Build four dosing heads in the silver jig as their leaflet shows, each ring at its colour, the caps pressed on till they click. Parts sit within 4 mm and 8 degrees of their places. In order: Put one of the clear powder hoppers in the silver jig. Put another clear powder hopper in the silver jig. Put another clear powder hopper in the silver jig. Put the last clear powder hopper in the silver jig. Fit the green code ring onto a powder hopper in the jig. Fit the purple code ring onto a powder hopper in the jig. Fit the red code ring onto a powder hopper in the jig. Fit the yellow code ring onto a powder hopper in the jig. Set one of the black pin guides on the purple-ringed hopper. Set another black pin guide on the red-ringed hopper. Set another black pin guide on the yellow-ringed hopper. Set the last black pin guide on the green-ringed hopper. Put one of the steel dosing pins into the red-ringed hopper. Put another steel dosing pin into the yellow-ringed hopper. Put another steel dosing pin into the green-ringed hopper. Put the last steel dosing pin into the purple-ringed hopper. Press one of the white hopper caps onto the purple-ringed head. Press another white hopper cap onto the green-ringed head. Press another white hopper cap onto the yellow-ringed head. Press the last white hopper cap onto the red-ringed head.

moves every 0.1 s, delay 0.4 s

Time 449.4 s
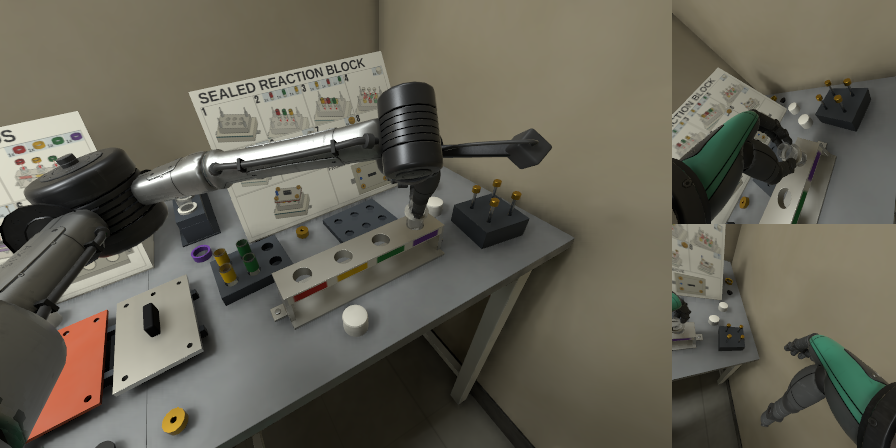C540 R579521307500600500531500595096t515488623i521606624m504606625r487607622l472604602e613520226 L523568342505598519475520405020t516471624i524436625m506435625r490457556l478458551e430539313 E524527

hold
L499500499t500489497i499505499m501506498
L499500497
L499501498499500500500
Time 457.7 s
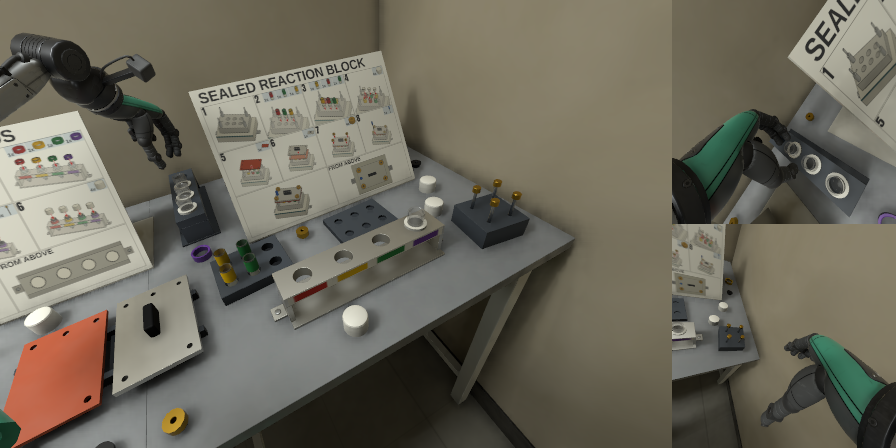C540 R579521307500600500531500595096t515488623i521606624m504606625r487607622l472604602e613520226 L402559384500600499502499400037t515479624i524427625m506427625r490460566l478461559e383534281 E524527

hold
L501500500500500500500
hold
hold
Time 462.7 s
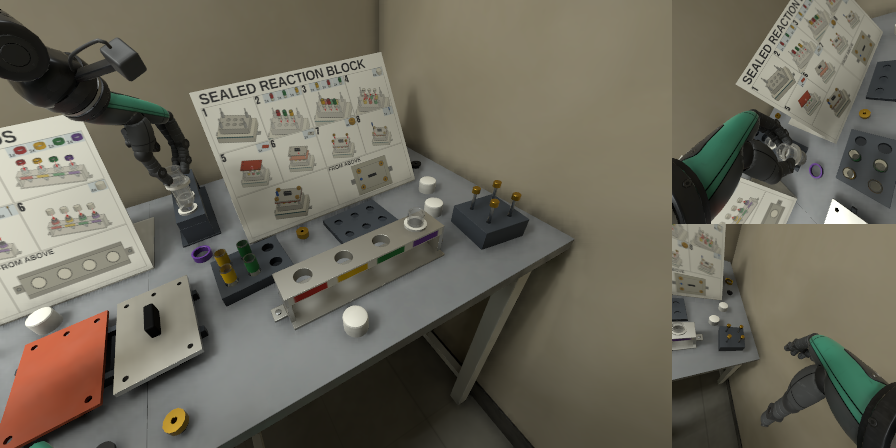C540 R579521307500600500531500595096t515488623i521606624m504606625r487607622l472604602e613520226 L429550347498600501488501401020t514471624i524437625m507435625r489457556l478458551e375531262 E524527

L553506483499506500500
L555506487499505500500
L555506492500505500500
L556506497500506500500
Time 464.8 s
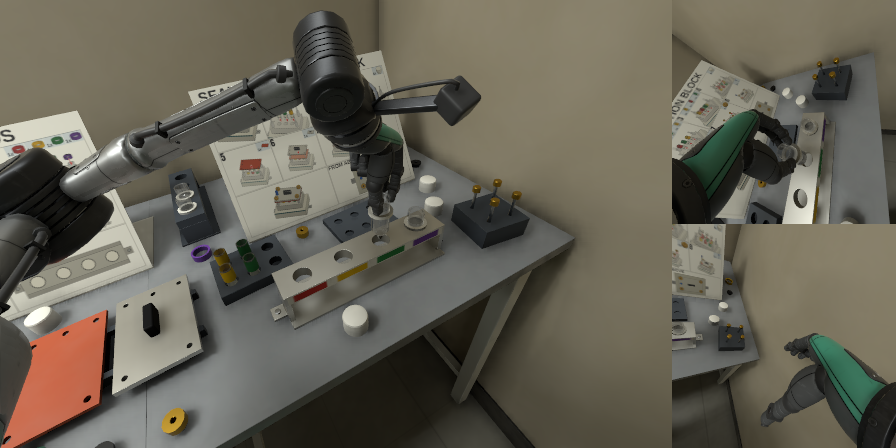C540 R579521307500600500531500595096t515488623i521606624m504606625r487607622l472604602e613520226 L508561336499600500459499409021t515471624i524436625m506435625r489457556l478458551e416537309 E524527

L499505495506500497500
L499505495506500497500
L498505496507500497500
L498505496507500497500
L499505497506500496500
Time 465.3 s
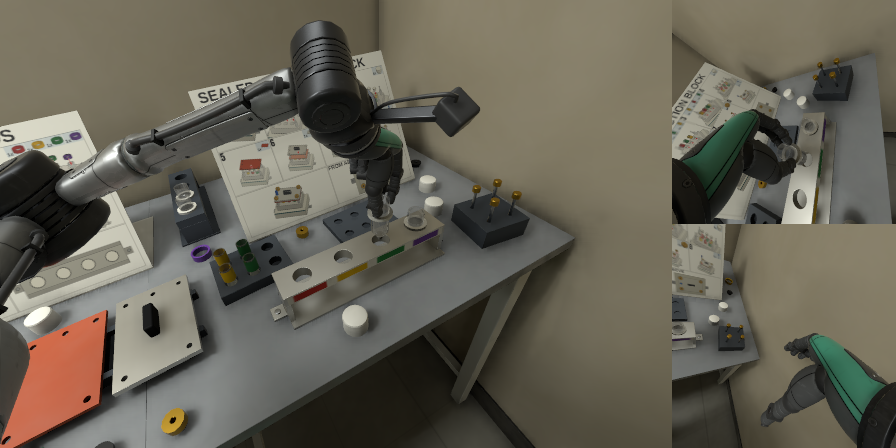C540 R579521307500600500531500595096t515488623i521606624m504606625r487607622l472604602e613520226 L507562335500600504459504409021t515471624i524436625m506435625r489457556l478458551e415537308 E524527

L499505497504500497500
L499506498
L500505500501500500500
L500504500
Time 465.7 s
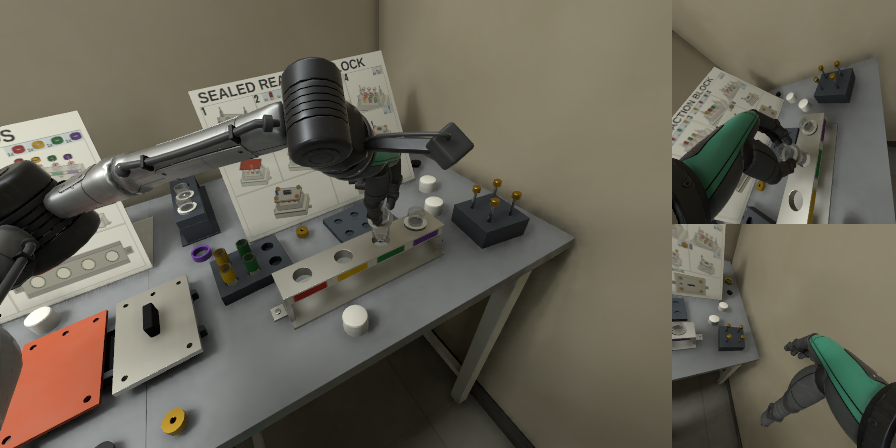C540 R579521307500600500531500595096t515488623i521606624m504606625r487607622l472604602e613520226 L507564334504599513459514410021t515471624i524436625m506435625r489457556l478458551e411539306 E524527

L500503500
hold
L500502500
L500502500
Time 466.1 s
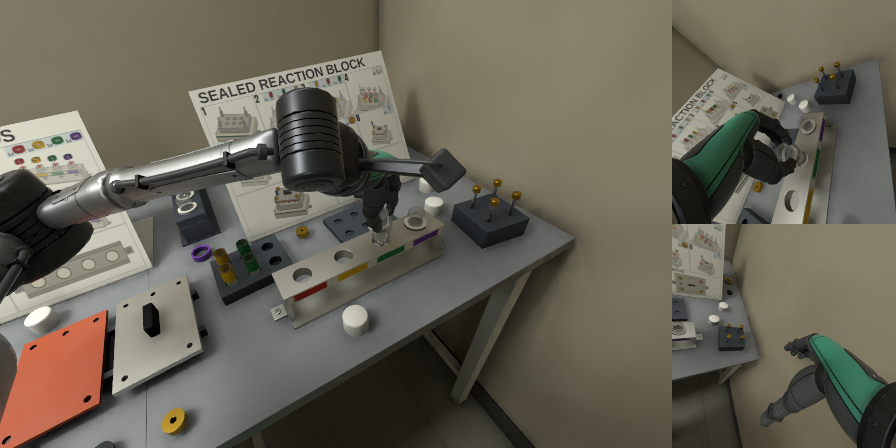C540 R579521307500600500531500595096t515488623i521606624m504606625r487607622l472604602e613520226 L507567333507598517460518410021t515471624i524436625m506435625r489457556l478458551e410540305 E524527

L500503500e500497500
L500503499
hold
hold
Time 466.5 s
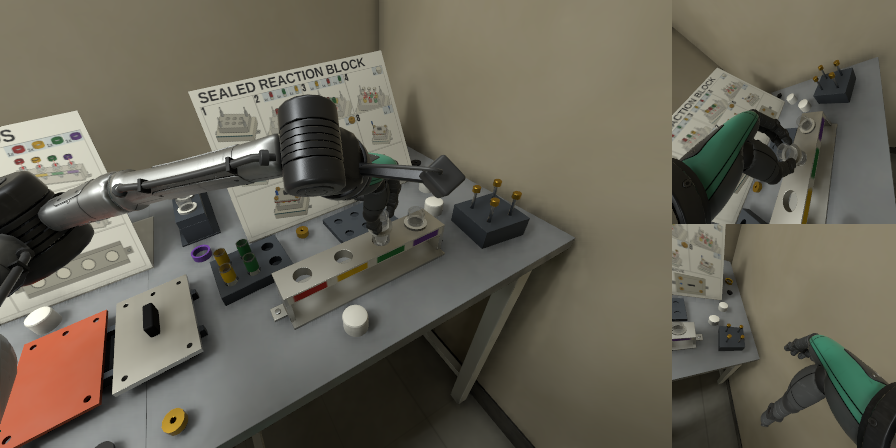C540 R579521307500600500531500595096t515488623i521606624m504606625r487607622l472604602e613520226 L507568333507598517460518410021t515471624i524436625m506435625r489457556l478458551e410541305 E524527

L499499498
L498499497
L499500497499500501500
L500501499497500501500
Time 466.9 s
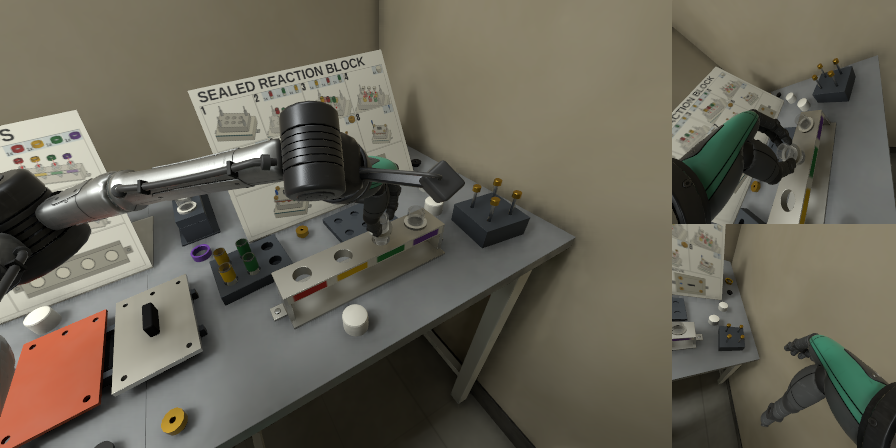C540 R579521307500600500531500595096t515488623i521606624m504606625r487607622l472604602e613520226 L507569333507598517460518410021t515471624i524436625m506435625r489457556l478458551e409540305 E524527

L501502502495500502500
L499500499500500500500t499484495i499506498m500510496
hold
hold
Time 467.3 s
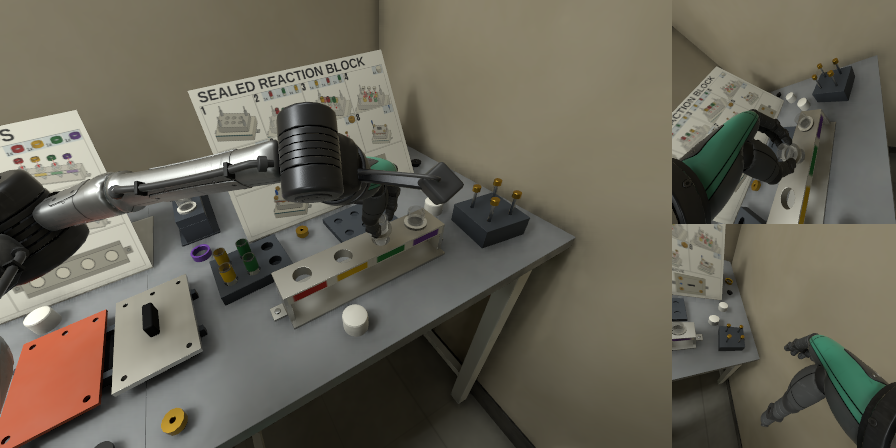C540 R579521307500600500531500595096t515488623i521606624m504606625r487607622l472604602e613520226 L507569332506598517460518410021t515471624i524436625m506435625r489457556l478458551e409540305 E524527

hold
L500499499
hold
L500500500497500502500t501481494i499507498m499511496
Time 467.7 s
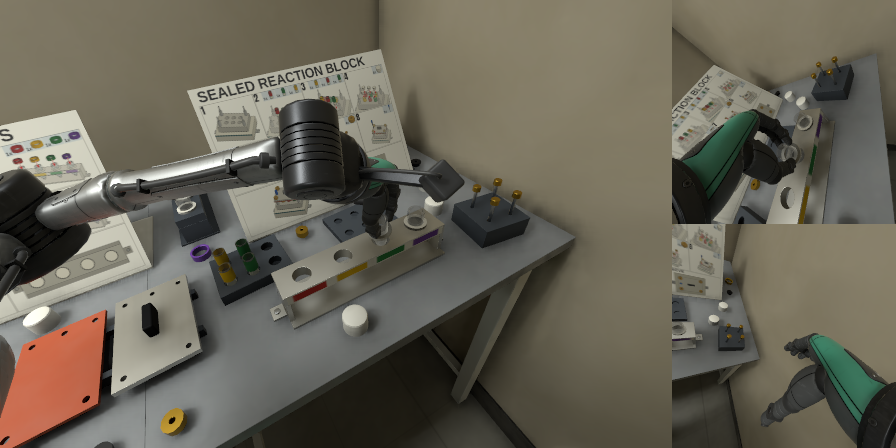C540 R579521307500600500531500595096t515488623i521606624m504606625r487607622l472604602e613520226 L506569332506599516460517410020t515471624i524437625m506435625r489457556l478458551e409540305 E524527

L501501503493501503500
L503502505490501504500
L503503505490500505500
L503504504491500504500
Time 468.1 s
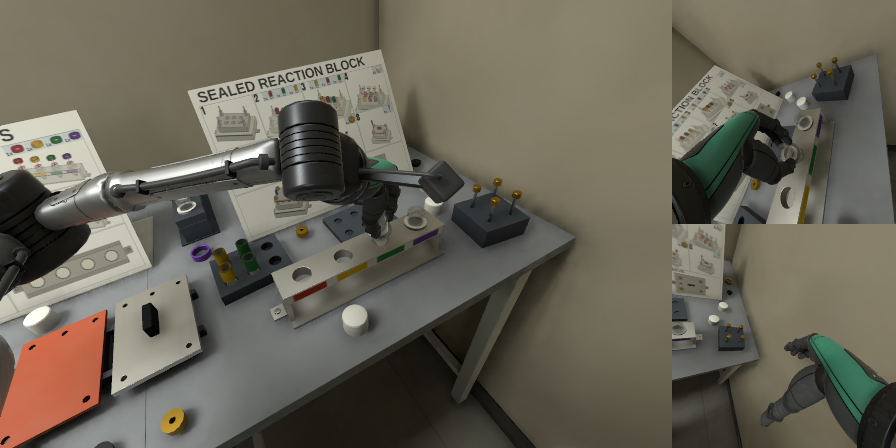C540 R579521307500600500531500595096t515488623i521606624m504606625r487607622l472604602e613520226 L507569332506599516460517410020t514471624i524437625m506435625r489457556l478458551e409540305 E524527

L502504503493500503500
L501505502495500502500
L500505500
L500506499
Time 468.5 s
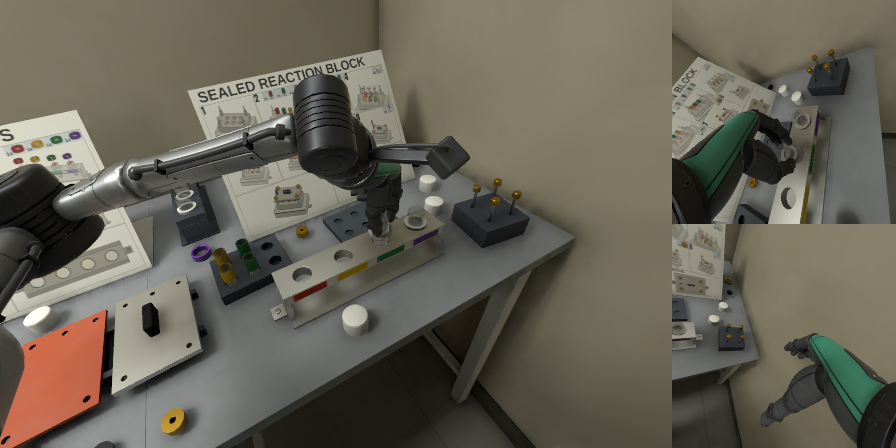C540 R579521307500600500531500595096t515488623i521606624m504606625r487607622l472604602e613520226 L507570334500600504459504409020t515471624i524437624m506435625r489457556l478458551e412540307 E524527

L499506499
L499507499
L499507499
L500506499
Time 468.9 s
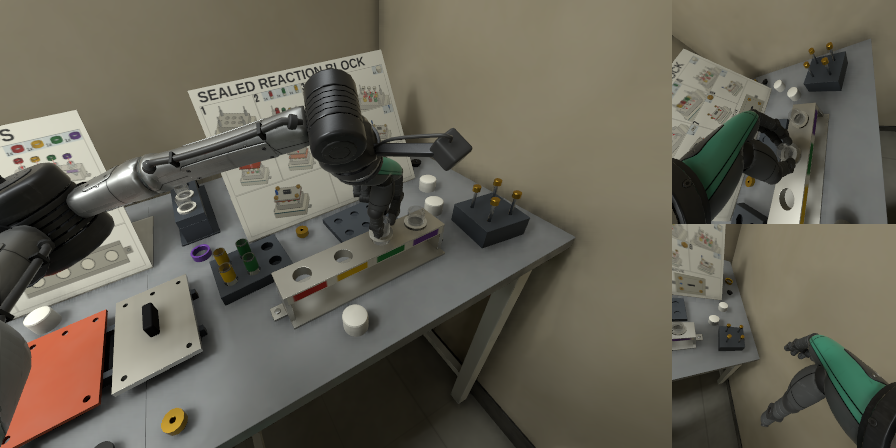C540 R579521307500600500531500595096t515488623i521606624m504606625r487607622l472604602e613520226 L508572334498600498459498409020t515471624i524437625m506435625r489457556l478458551e415540308 E524527

L500504499
L500503498
L500503498
L500504498
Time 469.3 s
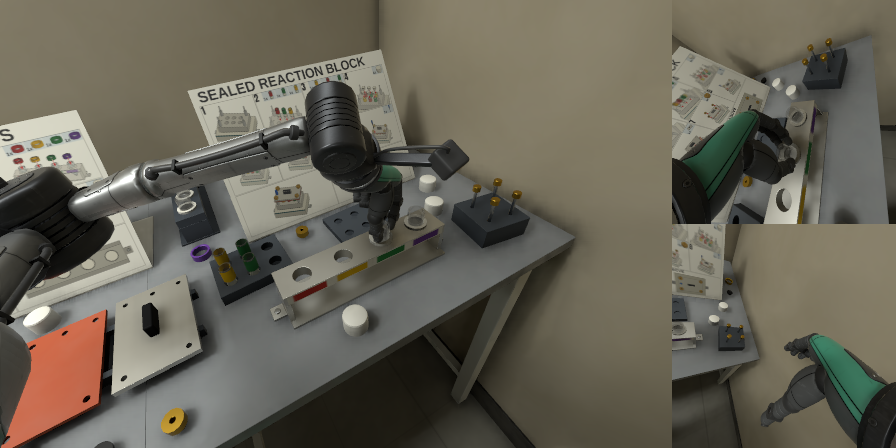C540 R579521307500600500531500595096t515488623i521606624m504606625r487607622l472604602e613520226 L508574335498600498459498409020t515470624i524437625m506435625r489457556l478458551e414541307 E524527

L500505498
hold
L500499500m500513495
L500499499
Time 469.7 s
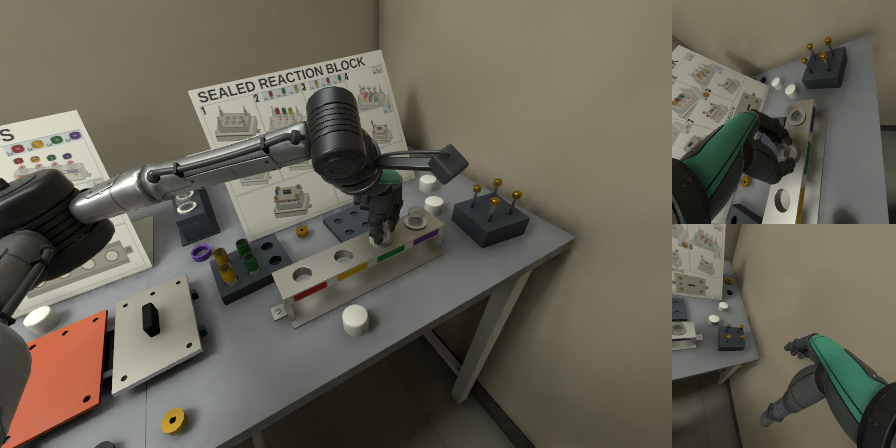C540 R579521307500600500531500595096t515488623i521606624m504606625r487607622l472604602e613520226 L508575335499600498459498409019t514470624i524437624m505435625r489457556l478458551e414542307 E524527

L500500499
hold
hold
hold
Lt501489497i499504499m500508497
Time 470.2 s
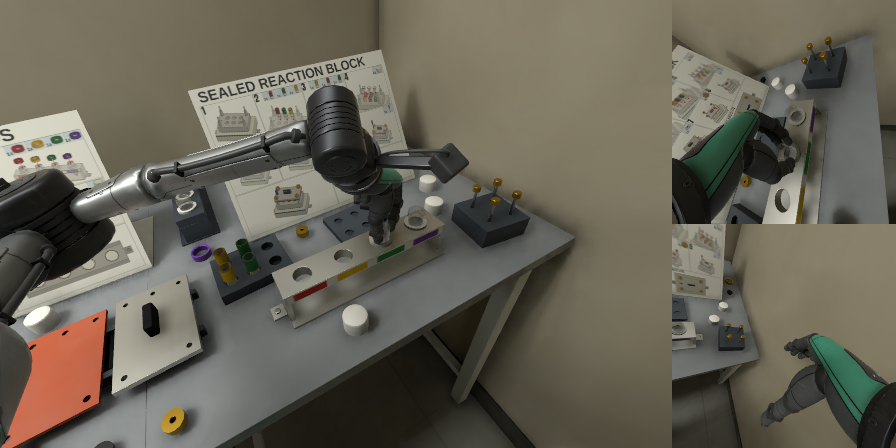C540 R579521307500600500531500595096t515488623i521606624m504606625r487607622l472604602e613520226 L508575335498600498459498409019t514470624i524437624m505435625r489457556l478458551e414542307 E524527

Lt500498500i500501500m500501500
Lt500501500i500499500m500499500
Lt500501500i500499500m500499500
Lt500502500i500498500m500498500
Lt500503500i500498500m500498500
Lt500507500i500493500m500494500r500502502l501501502
Lm501495500r501503504l500501503
Lt501504500m501497500r500502507l501503504
Ll501501505
Lr500500504
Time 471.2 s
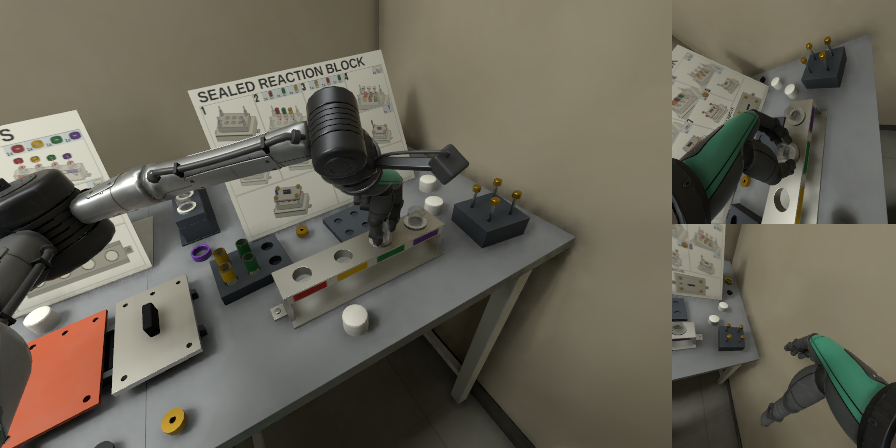C540 R579521307500600500531500595096t515488623i521606624m504606625r487607622l472604602e613520226 L508575334498600498459497409026t514473624i524434625m505431625r489457556l478458551e414542307 E524527

Ll500500503
L500498500r500500502
L500494500r500500502l500500502
L500489499i499499501
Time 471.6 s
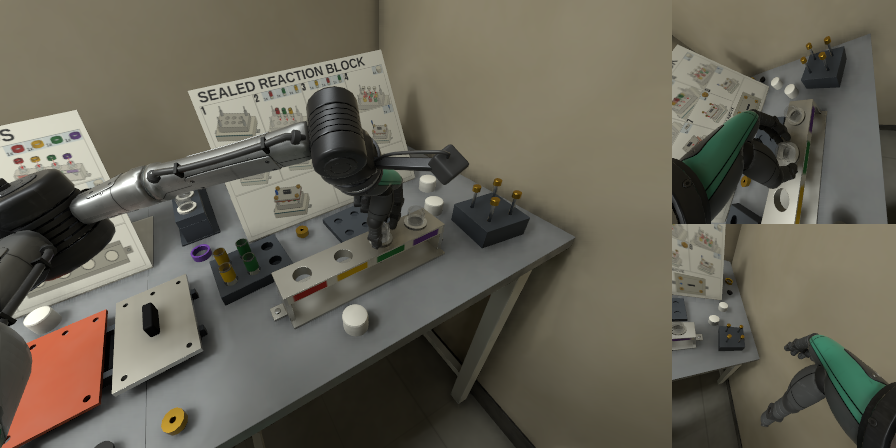C540 R579521307500600500531500595096t515488623i521606624m504606625r487607622l472604602e613520226 L508575334498600498459497409037t515479624i524428625m506426625r490460562l478461555e414542307 E524527

L500483499
L497479499t500501500
L489476497
L477477494500498500500
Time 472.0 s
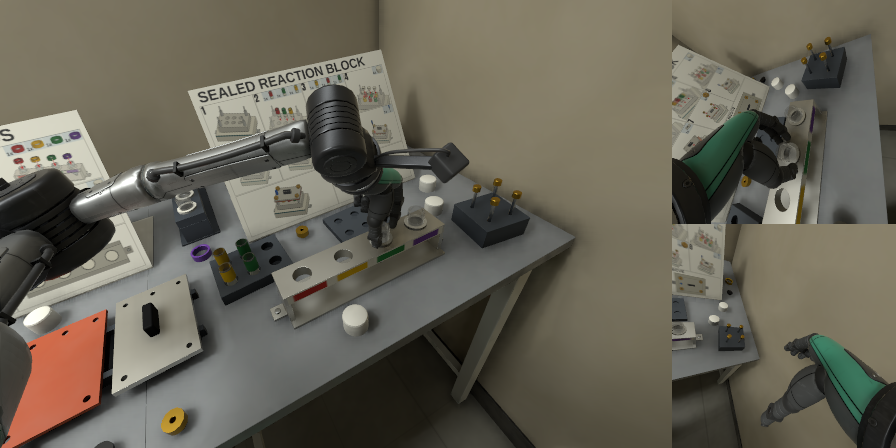C540 R579521307500600500531500595096t515488623i521606624m504606625r487607622l472604602e613520226 L508574334498600498459498409037t515479624i524428625m506426625r490460565l478461559e414541308 E524527

L462482490500497500500
L452489487500496500500
L446495486500496500500
L444499487500496500500
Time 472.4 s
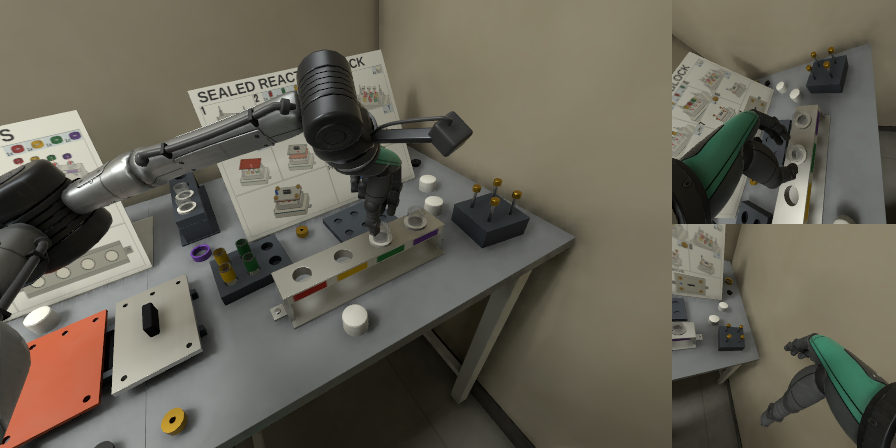C540 R579521307500600500531500595096t515488623i521606624m504606625r487607622l472604602e613520226 L506567334498600498459498409038t515479624i523427626m506426625r490460566l478461559e414539307 E524527

L444501491500496500500
L443501495500496501500
L443501500500496501500
L444501506500496500500
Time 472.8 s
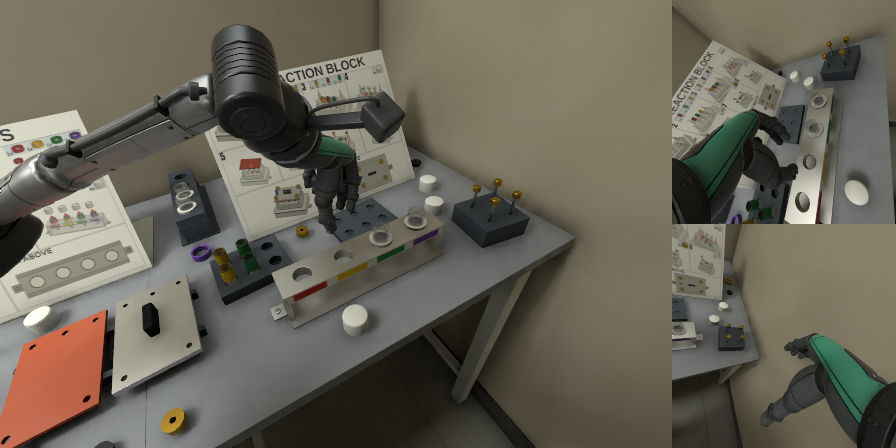C540 R579521307500600500531500595096t515488623i521606624m504606625r487607622l472604602e613520226 L489562329499600499463499407038t515480624i523427626m506426625r490460566l478461559e399536298 E524527

L445501512500495500500e477493446
L446501517500495500500
L447501521500496500500
L449502525500496500500
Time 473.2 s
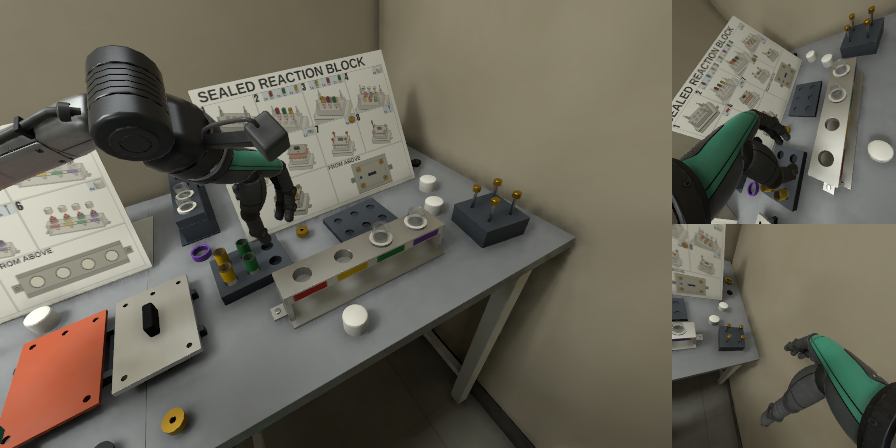C540 R579521307500600500531500595096t515488623i521606624m504606625r487607622l472604602e613520226 L466562327499600499468499405038t515480624i523427626m506426625r490460566l478461559e380532276 E524527

L452501530500496500500
L455501534500496500500
L459501538500496500500
L463501542501495500500
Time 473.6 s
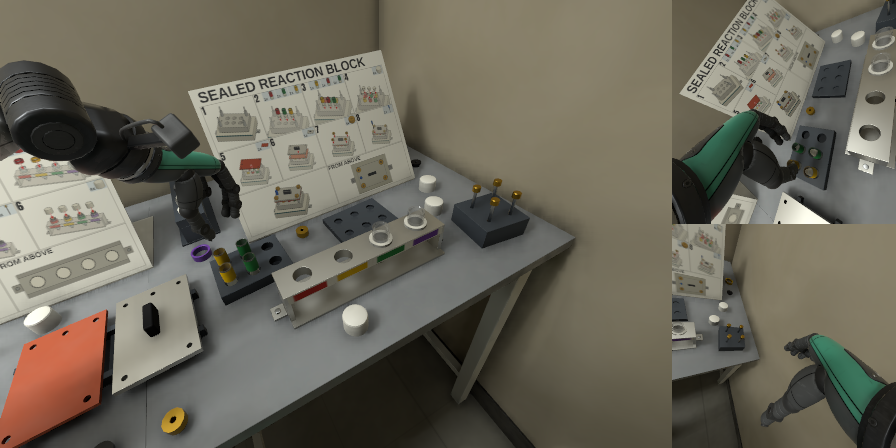C540 R579521307500600500531500595096t515488623i521606624m504606625r487607622l472604602e613520226 L444563332499600499474499403038t515480624i523427626m506426625r490460566l478461559e373530256 E524527

L467501546501495501500
L471502548501496501500
L474502549501496500500
L476503547501496500500
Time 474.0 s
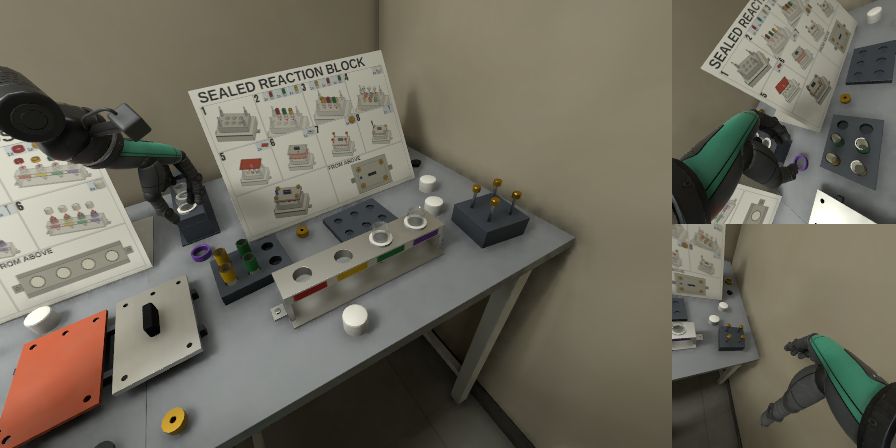C540 R579521307500600500531500595096t515488623i521606624m504606625r487607622l472604602e613520226 L426563345500600499480499402038t515480624i523427626m506426625r490460566l478461559e373529254 E524527

L480505542501495501500
L485507533501496501500
L491508522501497500500
L495507512501498500500
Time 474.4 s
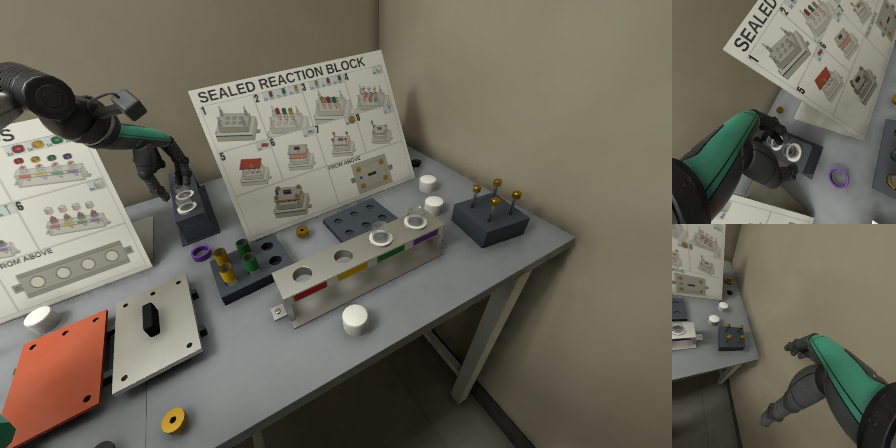C540 R579521307500600500531500595096t515488623i521606624m504606625r487607622l472604602e613520226 L413564364500600499485499401038t515480624i523427626m506426625r490460566l478461559e376530265 E524527

L499505505
hold
hold
L500499499
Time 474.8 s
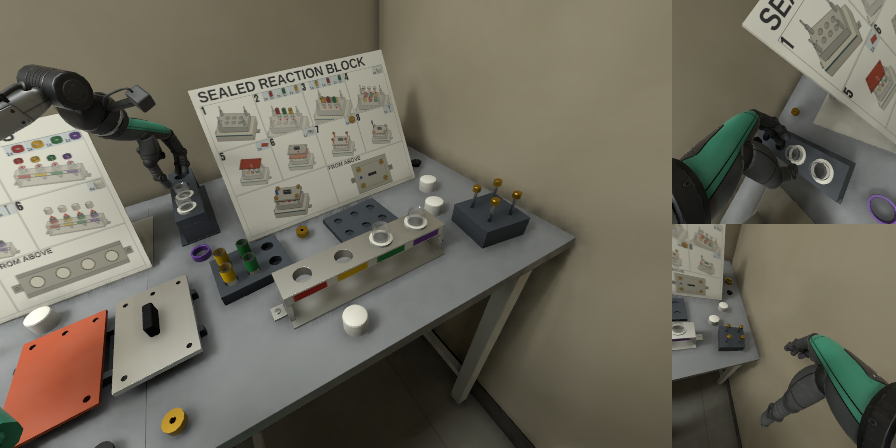C540 R579521307500600500531500595096t515488623i521606624m504606625r487607622l472604602e613520226 L406566378500600499491499400038t515480624i523427626m506426625r490460566l478461559e380533274 E524527

hold
L500501499
L500503499500499500500
L499508499
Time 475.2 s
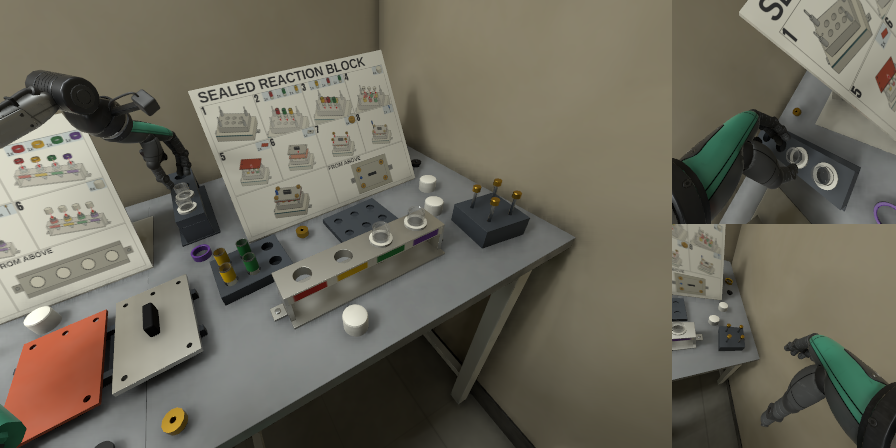C540 R579521307500600500531500595096t515488623i521606624m504606625r487607622l472604602e613520226 L405568379500600500491500400038t515480624i523427626m506426625r490460566l478461559e380533275 E524527

L499513500
L500515500
L500514500
L500509500
hold
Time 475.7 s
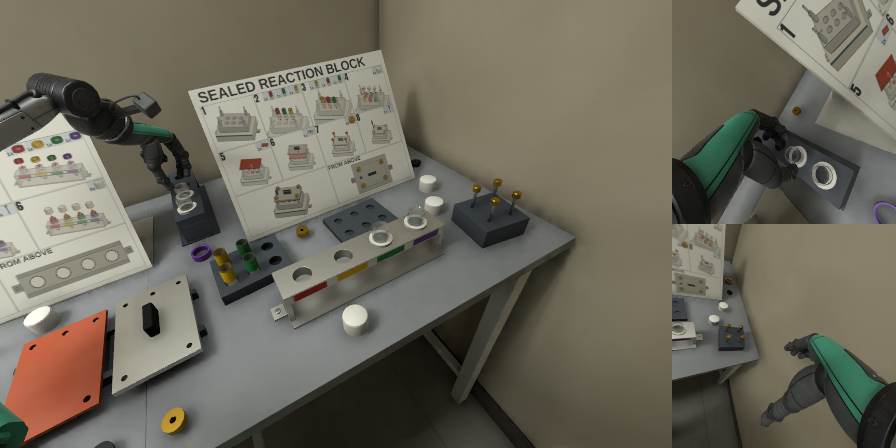C540 R579521307500600500531500595096t515488623i521606624m504606625r487607622l472604602e613520226 L405569379500600500492500400038t515480624i523427626m506426625r490460566l478461559e380533275 E524527

hold
Lt500499501i500503500m500502500
Lt500494501i500509500m500508500
Lt500488500i500513499m500512500
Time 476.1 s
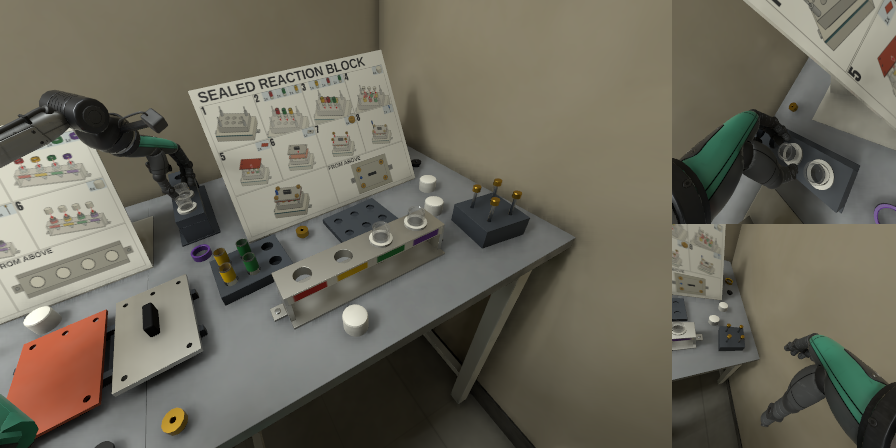C540 R579521307500600500531500595096t515488623i521606624m504606625r487607622l472604602e613520226 L405575379500600500492500400038t515480624i523427626m506426625r490460566l478461559e380533274 E524527

Lt500488500i500507500m500511500
Lt500499500i500503500m500506500
Lt501493498i500504499m500502498
Lt502485495i499508497m500506496r500500497l501500498
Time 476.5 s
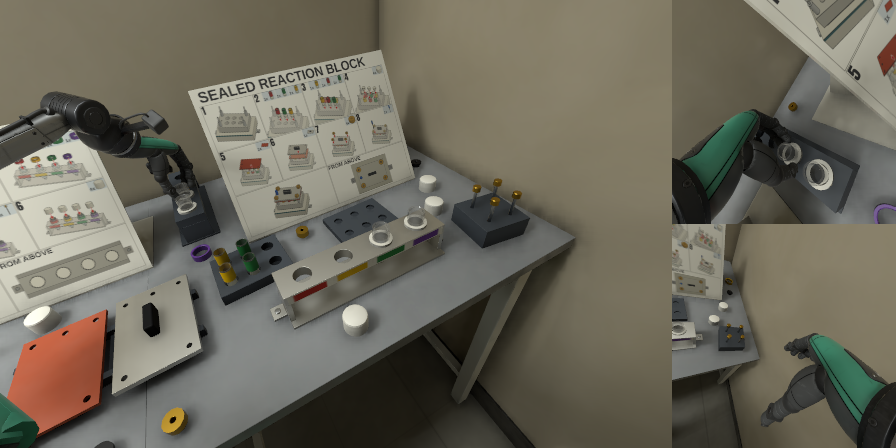C540 R579521307500600500531500595096t515488623i521606624m504606625r487607622l472604602e613520226 L405575379500600500492500400030t515476625i523433626m506431626r490460566l478461559e380533274 E524527

Lt502478492i498511496m499509495
Lt502479493r500500497l501499497
Li498512497m499510497r500500497
Ll501500498
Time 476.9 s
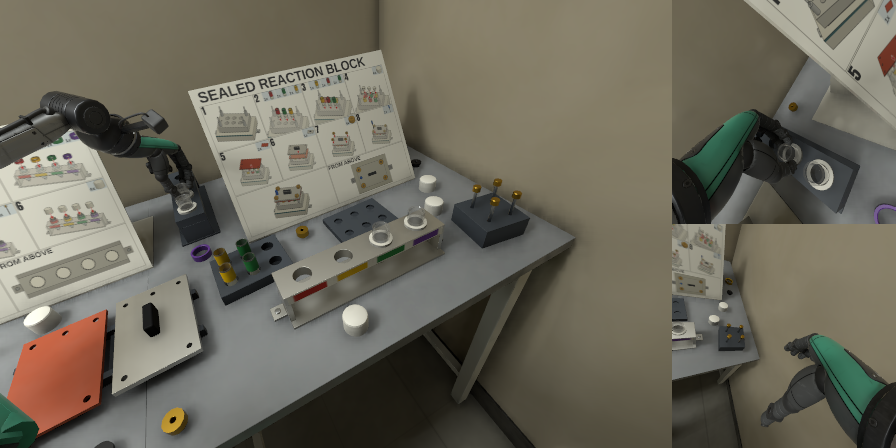C540 R579521307500600500531500595096t515488623i521606624m504606625r487607622l472604602e613520226 L405575379500600500492500400022t515473625i524436626m506436626r490460566l478461559e380533274 E524527

Li499512496r500500497l500500498
hold
Lt501480494r500499497l500500498
L500497499
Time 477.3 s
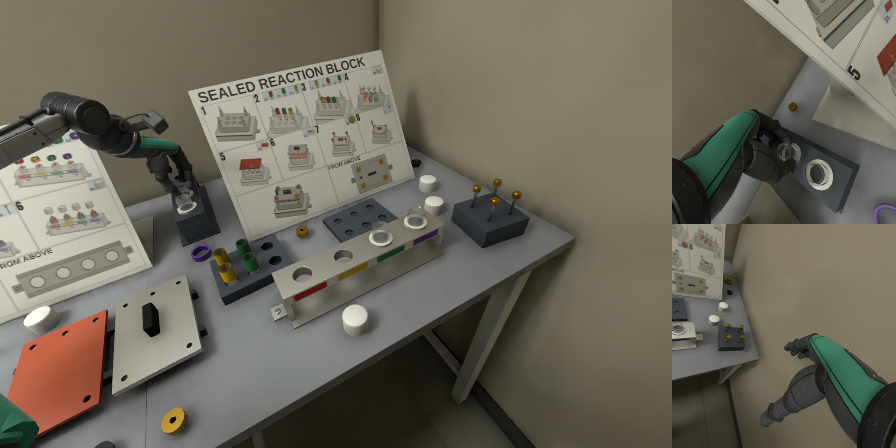C540 R579521307500600500531500595096t515488623i521606624m504606625r487607622l472604602e613520226 L405575379500600500492500400020t515471624i524437626m505437625r490460562l479460556e380533274 E524527

L500492499r500499498l500499498
L500486500
L500479500
L501472500r500499499l500499499
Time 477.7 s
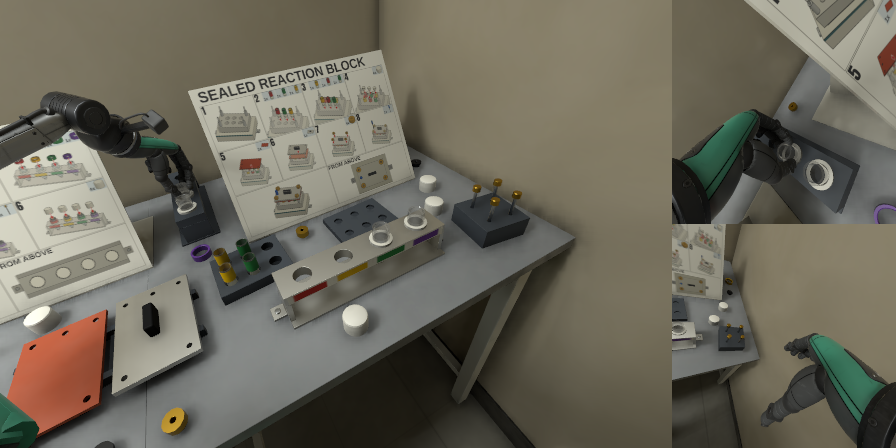C540 R579521307500600500531500595096t515488623i521606624m504606625r487607622l472604602e613520226 L405575379500600500492500400020t515472624i525438625m505437626r490459559l479460554e380533274 E524527

L500466499
L502462498500501500500
L505457493500502500500r499499499
L513460484500504500500
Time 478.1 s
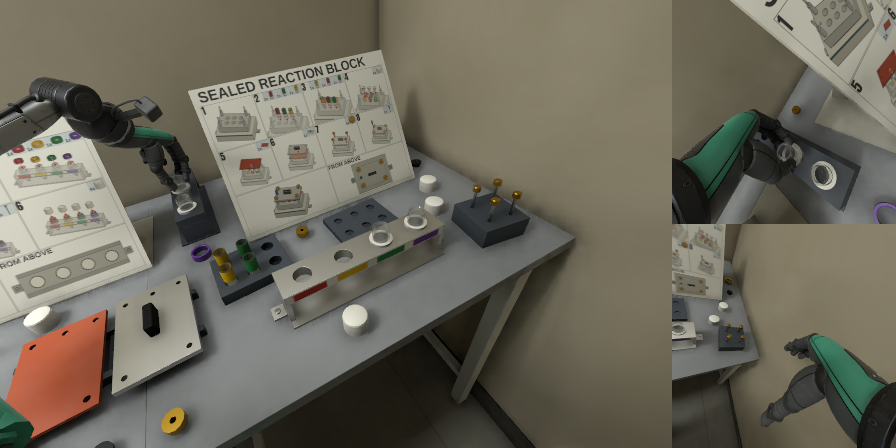C540 R579521307500600500531500595096t515488623i521606624m504606625r487607622l472604602e613520226 L405569379500600500492500400020t515472624i525438625m505437626r490459557l478459552e380533275 E524527

L522470471500505500500
L529483461500507500500
L534495456500508500500e488497476
L537503456499508500500e489500477
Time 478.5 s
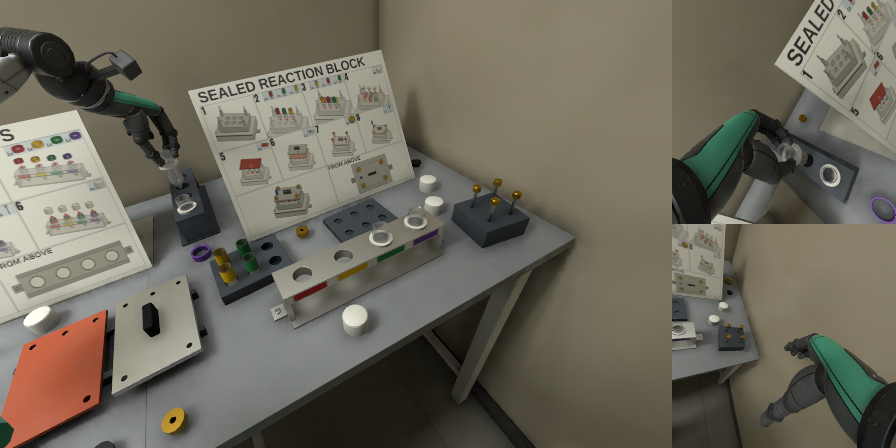C540 R579521307500600500531500595096t515488623i521606624m504606625r487607622l472604602e613520226 L407553377500600500490500400020t515472624i525438625m505437626r490457556l478458551e381533277 E524527

L539507458499507500500
L541507460499507500500
L544508462499508499500
L547508465499508499500
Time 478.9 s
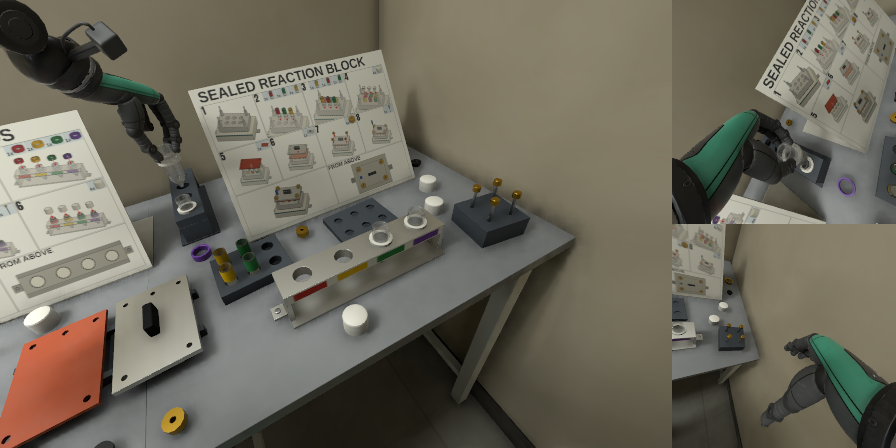C540 R579521307500600500531500595096t515488623i521606624m504606625r487607622l472604602e613520226 L419547362499600501481501402020t515472624i525438625m505437626r489457556l478458551e378531270 E524527

L548508468499508499500
L549508470499508500500
L550507472499508500500
L552507475500508500500
